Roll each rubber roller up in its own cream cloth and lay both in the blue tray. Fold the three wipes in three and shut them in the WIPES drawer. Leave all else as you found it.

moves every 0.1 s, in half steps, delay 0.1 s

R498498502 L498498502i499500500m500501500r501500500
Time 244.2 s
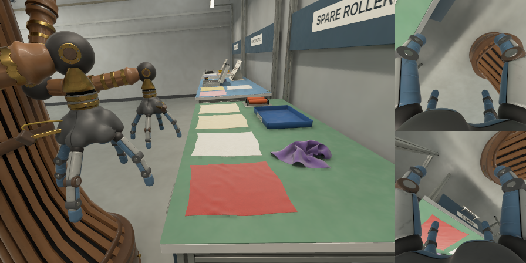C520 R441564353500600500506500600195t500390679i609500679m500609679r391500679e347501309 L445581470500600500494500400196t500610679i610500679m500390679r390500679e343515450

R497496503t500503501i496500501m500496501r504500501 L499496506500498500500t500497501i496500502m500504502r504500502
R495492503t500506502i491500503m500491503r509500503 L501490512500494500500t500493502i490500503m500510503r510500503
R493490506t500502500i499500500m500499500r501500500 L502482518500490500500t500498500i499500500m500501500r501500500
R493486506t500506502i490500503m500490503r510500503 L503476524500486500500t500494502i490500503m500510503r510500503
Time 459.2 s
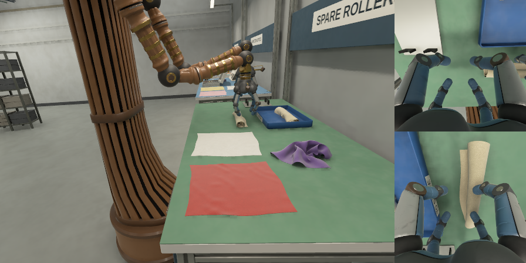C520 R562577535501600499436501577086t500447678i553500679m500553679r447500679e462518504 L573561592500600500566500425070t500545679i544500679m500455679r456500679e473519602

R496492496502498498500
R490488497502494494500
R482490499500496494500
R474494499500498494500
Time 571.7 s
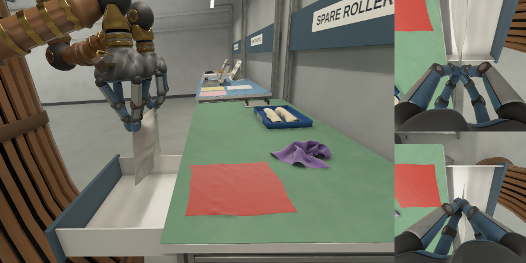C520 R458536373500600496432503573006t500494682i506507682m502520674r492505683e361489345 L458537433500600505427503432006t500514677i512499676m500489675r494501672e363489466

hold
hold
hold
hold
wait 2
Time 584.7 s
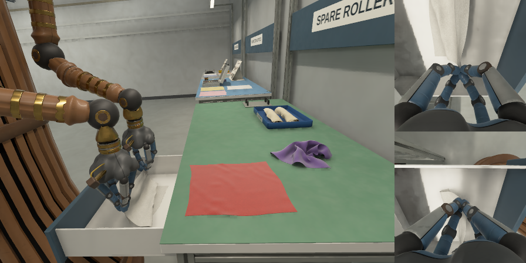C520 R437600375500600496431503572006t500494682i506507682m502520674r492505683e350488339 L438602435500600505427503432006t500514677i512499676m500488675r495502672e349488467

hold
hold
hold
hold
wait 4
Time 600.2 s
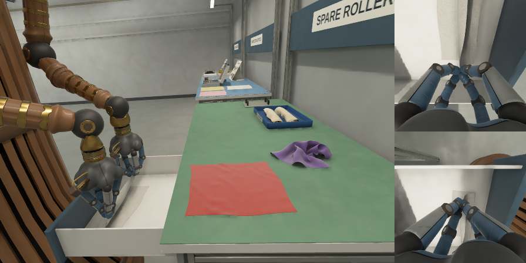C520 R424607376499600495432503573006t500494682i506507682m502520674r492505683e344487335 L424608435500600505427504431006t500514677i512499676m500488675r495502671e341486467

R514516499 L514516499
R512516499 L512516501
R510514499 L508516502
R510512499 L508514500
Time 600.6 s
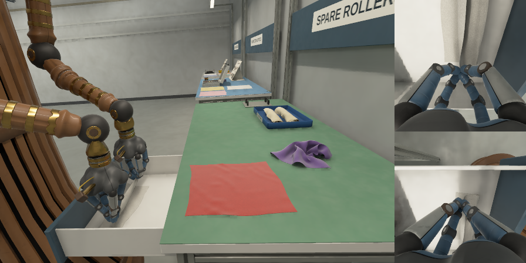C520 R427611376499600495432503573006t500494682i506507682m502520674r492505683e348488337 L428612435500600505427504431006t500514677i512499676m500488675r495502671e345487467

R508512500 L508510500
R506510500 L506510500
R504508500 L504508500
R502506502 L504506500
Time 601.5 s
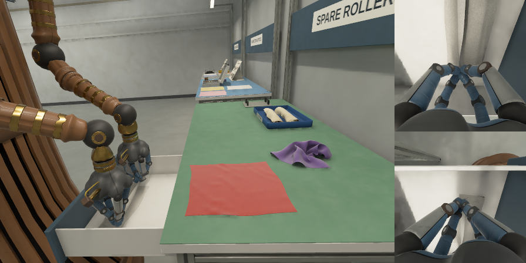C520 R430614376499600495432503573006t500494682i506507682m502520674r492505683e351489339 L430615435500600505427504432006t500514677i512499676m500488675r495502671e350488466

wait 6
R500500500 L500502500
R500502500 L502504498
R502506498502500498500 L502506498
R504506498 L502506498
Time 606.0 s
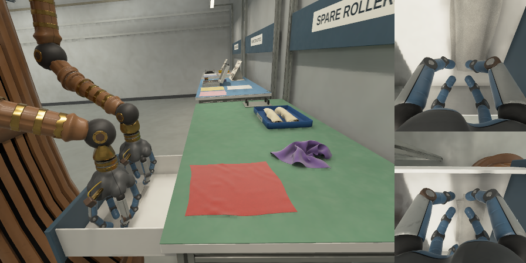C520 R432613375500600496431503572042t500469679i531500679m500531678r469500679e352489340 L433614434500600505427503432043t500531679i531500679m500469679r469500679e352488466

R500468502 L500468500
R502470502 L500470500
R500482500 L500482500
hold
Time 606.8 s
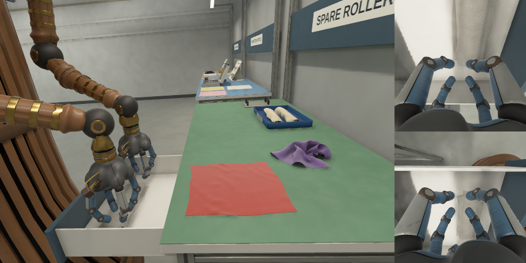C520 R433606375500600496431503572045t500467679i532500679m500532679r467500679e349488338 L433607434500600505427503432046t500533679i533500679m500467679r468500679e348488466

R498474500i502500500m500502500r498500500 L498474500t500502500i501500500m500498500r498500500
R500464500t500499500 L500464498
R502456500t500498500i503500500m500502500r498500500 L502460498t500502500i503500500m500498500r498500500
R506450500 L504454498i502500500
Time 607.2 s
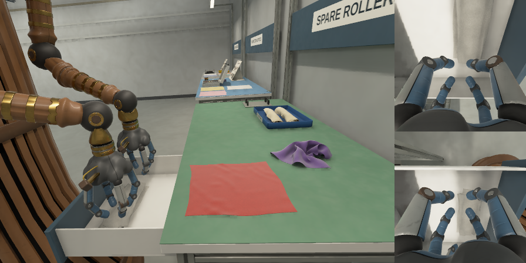C520 R433601375500600496431503572048t500466679i534500679m500534679r466500679e347488337 L433603434500600505427503432049t500534679i533500679m500466679r466500679e346487466

R508448500t500497500i502500500m500502500r498500500 L508448498t500502500i503500500m500497500r497500500
R512448499i502500500m500503500r498500500 L512448495t500502500
R516448499t500498500i502500500r497500500 L516450493t500503500i503500500m500497500r497500500
R524452497t500497500i503500500m500503500r497500500 L520452493
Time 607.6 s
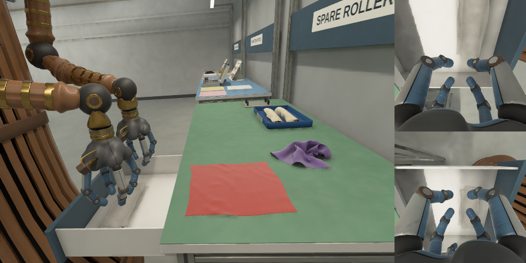C520 R435589374501600496431503572053t500463679i536500679m500536679r464500679e345487335 L436590433500600505427503432054t500537679i536500679m500463679r463500679e344487467

R532458490 L528456493t500503500i503500500m500497500r497500500
R541462482t500497500i503500500m500503500r497500500 L538460490i503500500
R549464475t500498500i503500500m500503500 L550460489t500502500i503500500m500497500r497500500
R557468473t500497500i504500500m500504500r496500500 L557464487t500503500i503500500m500497500r497500500
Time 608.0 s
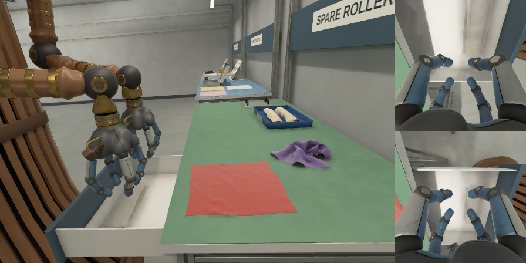C520 R442581372500600496431503572058t500461679i539500679m500539679r461500679e347488337 L442582431500600505427504432059t500540679i539500679m500461679r461500679e348488466

R562470469 L563468485i503500500r497500500
R564476467t500497500i503500500m500503500r496500500 L563474485t500503500i503500500m500497500r497500500
R562482469 L563478487t500502500i503500500r497500500
R561490471t500497500i503500500m500503500r497500500 L563486487t500503500m500497500r497500500
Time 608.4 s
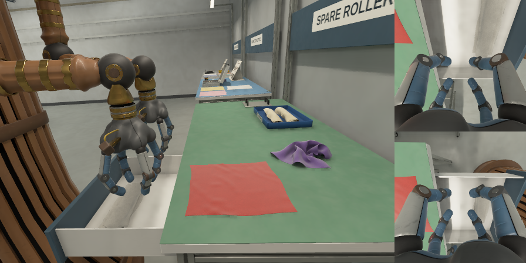C520 R457574365500600496431503572066t500457679i543500679m500543679r457500679e356489342 L457575427500600505427504432066t500543679i543500679m500457679r457500679e361489466

R559494471 L559494485i503500500m500497500r497500500
R559496471t500498500 L559498483500498500500t500502500i502500500
R559498473t500498500i502500500m500502500r498500500 L561498485t500502500i502500500m500498500
R561500471498498498500 L563498485
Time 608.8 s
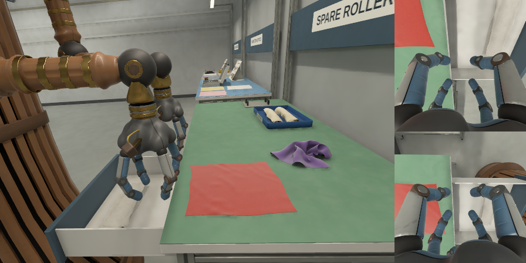C520 R471573358500600496431502572071t500454679i545500679m500545679r454500679e367490347 L471574424500600506427504431072t500546679i546500679m500454679r454500679e376489465

R561498471i502500500m500502500 L563498483498498498500i502500500m500498500r498500500
R561498471t500499500 L561498483t500501500i501500500
R561498471t500499500m500502500r499500500 L561498485500498500500t500501500i502500500
R559498475498498498500t500499500i501500500m500501500 L561500485t500501500i501500500
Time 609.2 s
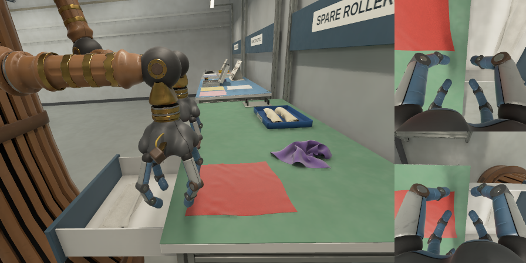C520 R485574352500600496430503572075t500453679i547500679m500547679r453500679e380488353 L485574420500600505428504430075t500547679i547500679m500453679r453500679e391487464

R559498477t500499500i501500500m500501500r498500500 L561500485498498498500t500501500i501500500m500499500r499500500
R557500481t500499500 L555500485498498498500t500501500
R553502485 L554502489
R548510490 L548510492
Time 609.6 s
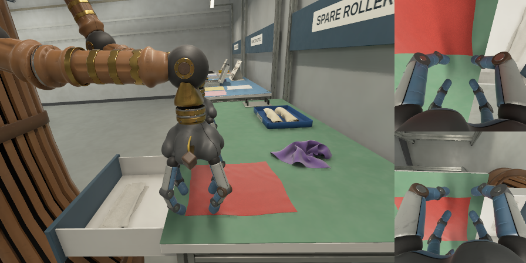C520 R497574347500600495430503571077t500452679i548500679m500548679r452500679e393485356 L497574417500600506429504429077t500548679i548500679m500452679r452500679e407483462

R544518492 L540518492
R536522494 L534524494
R530524494 L528524497
R522522497 L522520497
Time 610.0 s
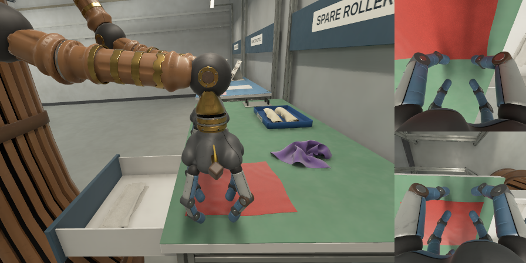C520 R508579345500600495430503571077t500452679i548500679m500548679r451500679e406481358 L508579415499600506429504429078t500549679i548500679m500452679r451500679e419477458

R516514499e536482508 L516516499
R506506500 L506508500
hold
hold
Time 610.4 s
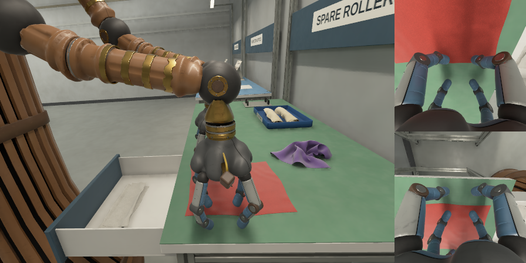C520 R511582344500600495430504571077t500452679i548500679m500548679r451500679e412478359 L511583415500600505429503429078t500549679i548500679m500452679r451500679e424474456

hold
hold
hold
R500504502500498500500 L500502502
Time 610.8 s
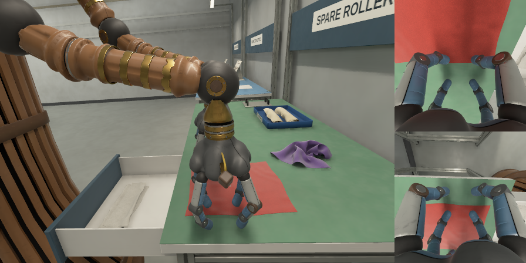C520 R511582344501600495430504571077t500452679i548500679m500548679r451500679e411478359 L511583415500600505429504429078t500549679i548500679m500452679r451500679e424474456

R500508504500498502500 L500506502
R500508504 L498506502
R500506502 L498506502
R498504502 L498504500
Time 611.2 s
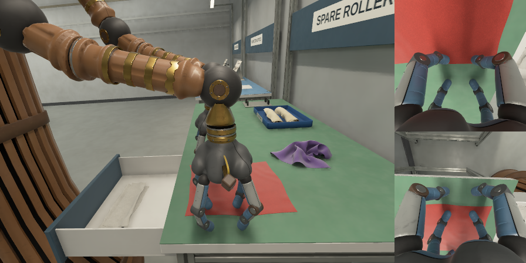C520 R511584345500600495429503570077t500452679i548500679m500548679r451500679e413477359 L511584415500600505429504429078t500549679i548500679m500452679r451500679e425474456

R498504502 L498502500
R498502502 L498502502
R498500502
R498500502 L498500502
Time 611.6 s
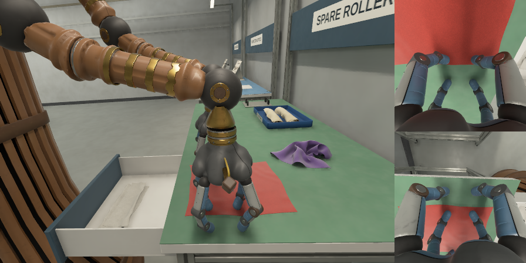C520 R511585345500600495429503570077t500452679i548500679m500548679r451500679e414477359 L511585415500600505429504429078t500549679i548500679m500452679r451500679e425473455

hold
Li501499500
hold
Rr500501500
R498500500
Rr500501499 L498500502
R496502500 Li501499500
L498502500
Rr499500500
hold
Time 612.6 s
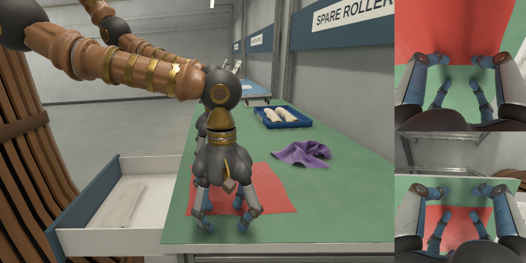C520 R511586345500600495429503570077t500452679i548500679m500548678r452500678e415477359 L511585415500600505429503429077t500548679i548500678m500452679r451500679e426473455

Rm500501501r500500501 Li502499501
hold
R498502500
Lt500501501
Rr499499501 Li502498501
hold
Rt500502500i498500500m500498500r501499500 Lt500498500i499499501m500502500r502500500
R496502502t500504499i495500499m500496499r505499499 Lt500497499i496500499m500505499r504500499
Rt500504499i494500499m500494499r506499499 L498502500t500495498i494500498m500507498r507500498
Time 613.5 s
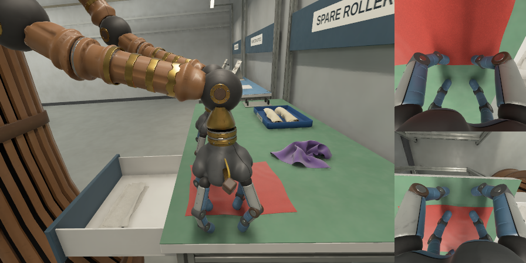C520 R512586345500600496429503570077t500452679i548500679m500548679r452501679e415476359 L511585415500600505429503430077t500548679i548500679m500452679r451500679e426473455

R498502504t500504499i494500499m499494499r507500499 L496500498i494500498m500506498
L496500498t500497499
R494500502t500503499i497500499m499496499r506500498 L496500498t500498500r502500500
R494500502t500502500r504500499 Lm500501500
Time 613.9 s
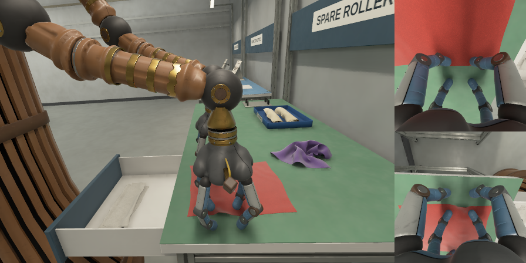C520 R512586346500600496429503570067t500457678i542500678m500543678r456500678e415476359 L511586414500600505429503429066t500544677i542500677m500458677r458500677e426473455

R496500502t500502500i498500499m500497499r504500499 L496500498i498500500m500502500r501500500
R498498502i499500500m500498500r502500500 L498500498t500499500r502500500
R498498504t500499501i502500502m500502502r499500502 L498500498t500499500i498500500
R498498504t500505501i496500502m500496502r501500502 L498502498i498500500m500501500
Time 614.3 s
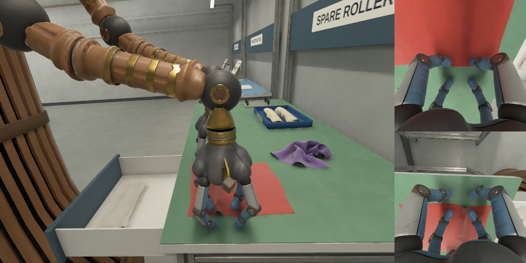C520 R511586346500600495429503570063t500459678i540500677m500541677r460500677e415477359 L511586414500600505429503429062t500542677i541500677m500460677r459500677e426472454

R498498504t500503501i497500502m500493502r502500502 L498502496t500499500m500501500r501500500
R496500504t500506500i494500500m500495500r504500500 Lr501500500
R498502504t500505500i494500500m499495500r505501500 L498500496t500499501i499501500m500502500
Rt500505500i494500500m499494500r506500500 Li499501500r501500500
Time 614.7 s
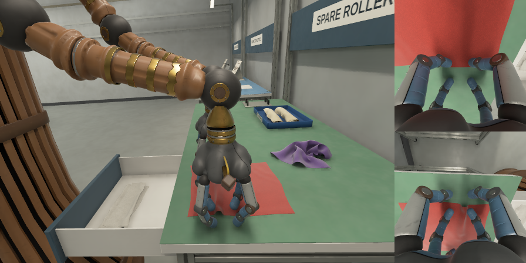C520 R511586347499600495429503570055t500462679i537500679m501537679r462500679e415477359 L511586413500600505429503429060t500540677i540499677m500461677r461500677e427472454

R498500502t500505500i495500500 L498502496i498501500r501500500
R498502502t500505500i494500500m498499500r506501500 Lt500499500m500502500r502500500
R500502502t500505500i494500499r506501499 L500500496i498501500
R500502502t500505500i494500499r506500499 L500500496r502500500
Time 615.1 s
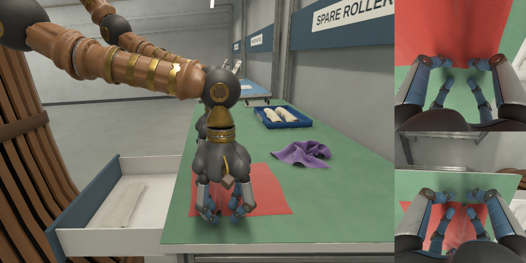C520 R511586348499600495429503570045t500469679i531500679m502534679r468500679e415476360 L511586413500600505429503430056t500538677i538499677m500463677r462500677e427472454

Rt500505500i494500500r506500500 L500500496t500499500i498501500m500501500
R496500504t500505500r505500500 L498500496
Rt500505500i496500500m498501500r505500500 L498500496m500501500r501500500
R496500502t500504500i497500500r506500500 L498500496t500500501r501500500
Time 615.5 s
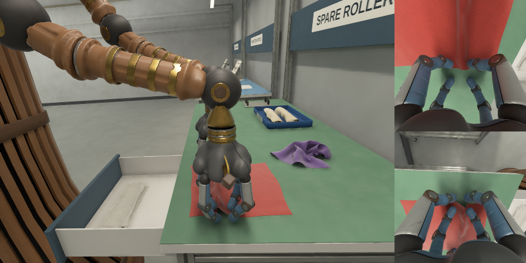C520 R512586348500600495429503570039t500475679i524500679m501534679r473500679e415476360 L511586412500600505429503430053t500536677i536500676m500464677r464500677e427472453

R496500502t500502499i495500498m499495499r505500498 Lm500501500
Rt500503498i493500497m500491498r508500497 Li499500501m500501500r501500500
Rt500503498 Lt500500501m500502500r502500500
Li499500500
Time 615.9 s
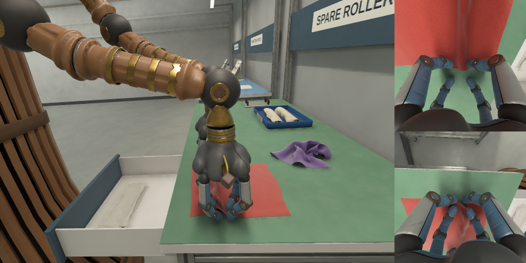C520 R511586349500600495429503570032t500479678i519500678m500531678r479500678e414477360 L511586412500600505429503430051t500535677i535500677m500465677r465500677e427472453

Rt500499502i504500503m500502502r498500502 Li499500500
Rt500498502i505500503m500499502 Lt500499500i498501500m500502500r502500500
hold
Rm500497500
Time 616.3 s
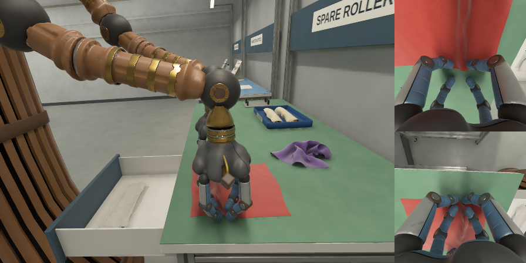C520 R511586349500600495429503570028t500480679i519500678m500527678r481500678e414477360 L511586412500600505429503430048t500534677i534499677m500467677r466500677e427472453

Rt500501500i499500500m500495500r500501500 L498502500t500497499i495500498m500504498r504500498
R498502502i499500500 Lt500496499i494500498m500505498r505500498
Rt500502500i498500500m500495500r501501500 L498500500m500505498r505500498
R498502502t500502499i496500498m499497498r503500498 L500500500
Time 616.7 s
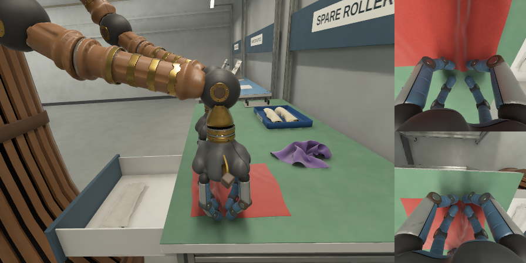C520 R511586349499600495429503570024t500480679i520500679m501524679r480500679e414477360 L511586411500600505429503430042t500532677i529500676m500471675r471500675e427471453

R498500502t500501500i498500500m499500500r501500500 L500500498t500499500i500501500m500500501r500500501
Rt500501499i497500499m499497499r502500499 Lt500498500i498500500m500502500r502500500
R498500502t500504498i494500497m500493497r506500497 L500498498i500500501m500500501r500500501
R498500504t500501501i499500501m499498501r502500501 L500498496t500497500i497500500m500503499r503500499
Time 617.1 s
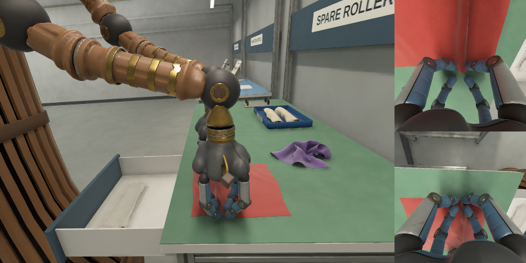C520 R511586349500600495429503570020t500482678i517500679m501522678r482500678e414477360 L511586411500600505429503430039t500530676i528500675m500472676r472500676e428471453

Rt500501501i500500501m499497501r501500501 Li497500499r503500499
R498498502m500499502 L498500498t500498500m500503499
R496500504t500502500i499500500m499497501r501500501 L498500498t500498500i497500500m500503500r503500500
Rt500502499i496500498m499498499r502500499 L498500498i498500500
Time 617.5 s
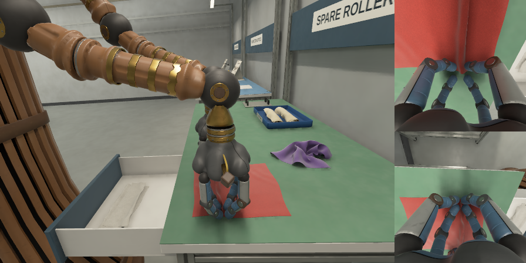C520 R511586350500600495429503570014t500484679i516500679m501517678r484500678e414477360 L511586410500600505429503429032t500527676i525500675m500475675r475500675e428471452

Rt500506497i491500496m499494496r507500496 Lt500498500i498500500
Rt500507497i489500495m499492495r510500495 L498500500t500498500i498500500m500502500r502500500
Rt500506497 Lt500498500
R498500502 L498502500i498500499m500502499r502500499
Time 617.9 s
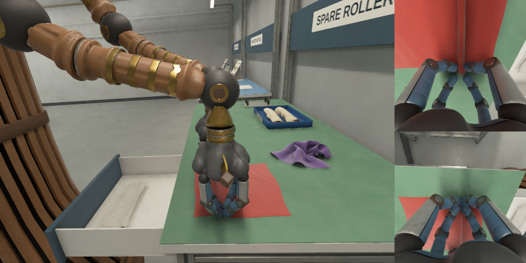C520 R511586350500600495429503570007t500487678i512501677m501514677r488500677e414477360 L511586410500600505429503429028t500525676i522500675m500478675r478500675e428471452

Ri493499496 Lt500498499i498500499m500502499r502500499
Rt500504498i494499497m498495498r505500497 Lt500498500
R498500500t500503498m498496498
Ri495499497r504501498 L498500502
Rm499497498 Lt500498500i499500500m500501500r501500500
Rt500505497i492499495m499493496r507501496 Lt500496498i495500498m500505498r505500498
Rt500510495i486499492m499487493r513501492 Lt500492497i491500496m500509496r509500496
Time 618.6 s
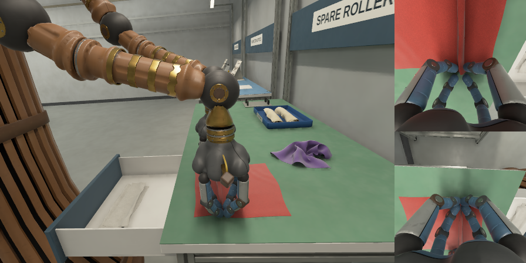C520 R511586350500600495429503570007t500487677i512501677m502514677r488499677e414477360 L511586410500600505429503429024t500524676i520500674m500480674r480500674e428471452

Rt500511494i484499490m498485491r515500491 L496500500t500493497i491500496m500509496r509500496
R496498500 Lt500494498m500507497
Rr515501491 L496496498t500497499i496500499r504500499
R496496502 Lt500497499i497500499m500504499r503499499
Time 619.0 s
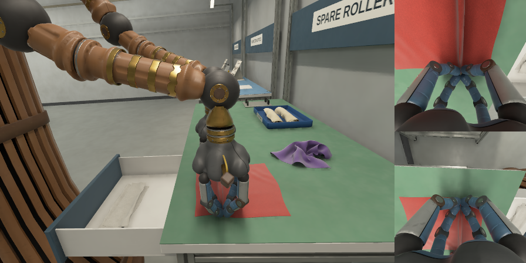C520 R511586350500600495429503570004t500489677i511502677m502513676r489498676e414477360 L511587410500600505429504429009t500516673i512500671m500488671r488501671e428471451

R498496502 L496496498i496500499r504499499
Lt500497499m500504499
R498496500 L498496500m500504498
R498496502 L498496500t500496499i495500498m500505498r504499498
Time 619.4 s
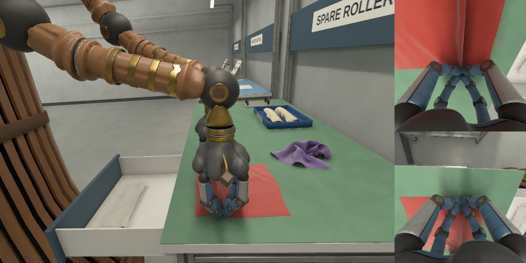C520 R511586350500600495429503570004t500489677i511502677m502513676r489498676e414477360 L511586409500600505429504429007t500515674i512500672m500489672r489501672e428471451

R498496502 L498496498r505499498
Lm500506498
Lt500495498i494501497m500506497r505499498
Lr506499497
Li493501497m500507497
hold
Lt500494497r506499497
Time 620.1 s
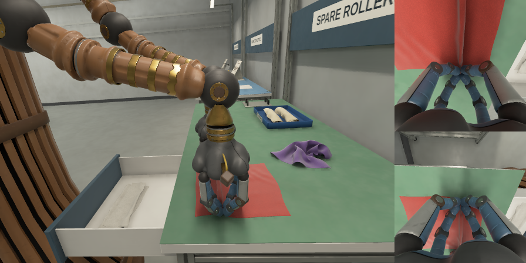C520 R511586350500600495429503570004t500489677i511502677m502513676r489498676e414477360 L511586409500600505429504429006t500515675i512499673m500489673r490501672e428471451

L496496502i492501496m500508496
hold
Lr507498497
hold
Lr507498496
Lt500493497i491501496
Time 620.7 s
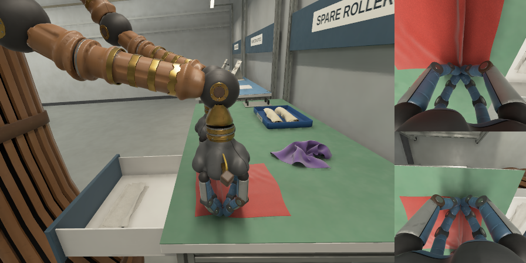C520 R511586350500600495429503570004t500489677i511502677m502513676r489498676e414477360 L511586409500600505429504429005t500515675i512499673m500490673r491501673e428471451

R498496500 L498496502
R498494500 L498492502m500508495
R496490502 L496490502t500492496i490501495m500509495r507499496
R496486502 L496486500
R498482500 L496482500
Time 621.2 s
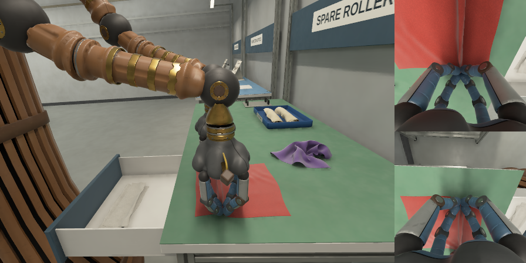C520 R511585351500600495429503570004t500489677i511502677m502513676r489498676e413477360 L511585409500600505429504429005t500514676i512499674m500490673r491501673e427471452

R498480500 L498480502r508498496
R498478500 L498478502
R496474502 L498474502
R498478502 L498478502t500492495i489501494
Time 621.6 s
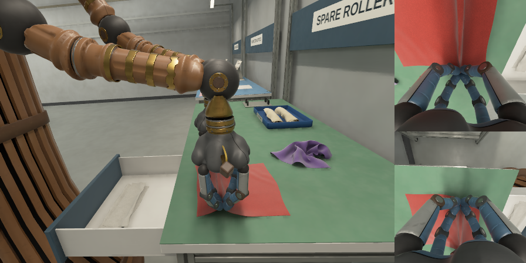C520 R511581350500600495429503570004t500489677i511502677m502513676r489498676e412478360 L511581409500600505429504429005t500514676i511499674m500490674r491501673e425473453

R498488502 Lm500510494
R498496500
L498498500r508499495
hold
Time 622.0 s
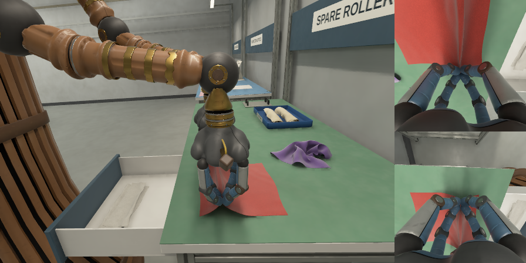C520 R511578351500600495429503570004t500489677i511502677m502513676r489498676e411478361 L511578409500600505429504429005t500514676i511498674m500490674r491501674e424473454

hold
hold
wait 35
R498492502 L498492500
R498486500 L500486500
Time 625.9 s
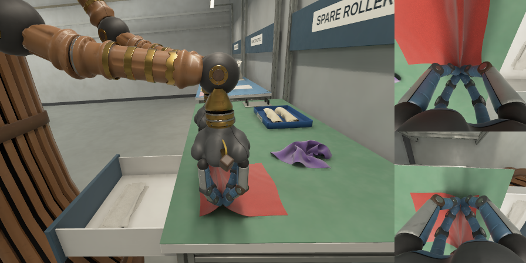C520 R511578350500600495429503570004t500489677i511502677m502513676r489498676e411478361 L511578409500600505429504429005t500514676i511498674m500490674r491501674e424473454

R500482500 L500482500
R500478500 L498480500
R500476500 L498476502
R498474500 L498474502
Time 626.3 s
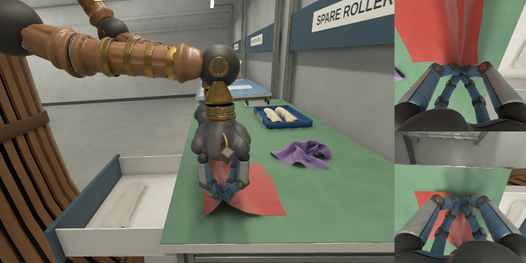C520 R511574350500600495429503570004t500489677i511502677m502513676r489498676e410479361 L511574409500600505429504429005t500514676i511498674m500490674r491501674e424474455

R498470502 L498472500
R500468500 L498470500
R498466500 L500466500
R498464500 L500462502
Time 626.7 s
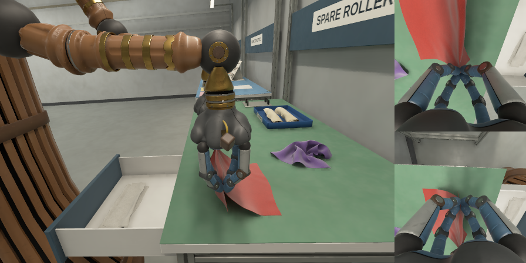C520 R512568350500600495429504570004t500489677i511502677m502513676r489498676e409479361 L511568409500600505429504429005t500514676i511498674m500490674r491501674e422475456

R498460500 L498460502
R498458500 L498458502
R496454504 L496456502
R492452506 L494454504
